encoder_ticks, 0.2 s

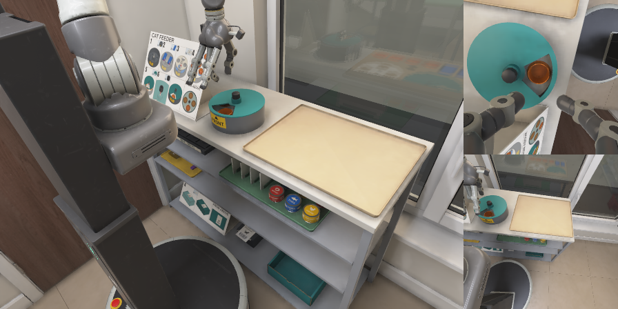R joints -69 24 -71 126 16 58 139, 465 45 233, 0 1 -100, -100 -5 0, 41, tips 0 -33 176, 30 124 157, 0 31 178, -30 125 157. Torso joints 825. Base. Camera -212 -649 649, 54 56 -63, 66 -75 -9
1269,2326,1237,3485,2229,2708,3628,41,0,-33,176,30,124,157,0,31,178,-30,125,157,825,0,0,2048

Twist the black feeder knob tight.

done
